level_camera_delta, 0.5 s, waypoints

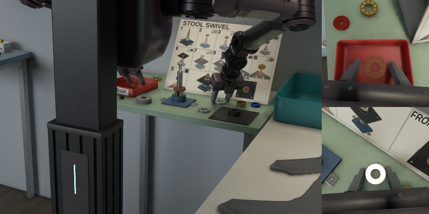R 234 543 1735, -13 85 51, 97 0 26, 45. L -84 537 1902, 34 85 40, 77 0 -64, 65. Base. Camera 560, 1 32 95, 100 -3 0

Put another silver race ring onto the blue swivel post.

R501478498499499500491 L500465471500499500500 B500500500
